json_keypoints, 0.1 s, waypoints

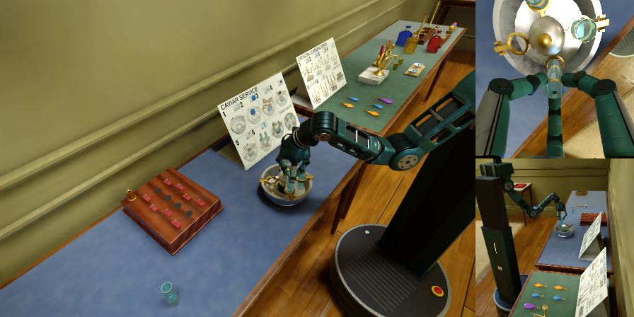R 472 -294 156, -1 -3 -100, -31 95 -2, 22, tips 0 -20 152, 16 9 152, -16 9 152. Base. Camera 943 159 788, -38 -65 -66, -84 54 -4
{"arm": {"points": [473.5, -290.4, 275.6, 478.5, -313.6, 156.2, 465.5, -274.1, 155.2], "thumb": [0.0, -19.9, 152.1], "index": [16.1, 9.3, 152.3], "middle": [-16.3, 9.4, 152.3]}, "base": [0.0, 0.0, 0.000]}

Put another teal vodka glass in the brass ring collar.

{"arm": {"points": [471.6, -293.1, 245.1, 476.0, -306.9, 125.2, 467.7, -280.9, 125.0], "thumb": [0.0, -6.8, 146.0], "index": [-0.2, -0.3, 142.9], "middle": [0.8, 0.4, 143.3]}, "base": [-0.6, 0.0, -0.001]}
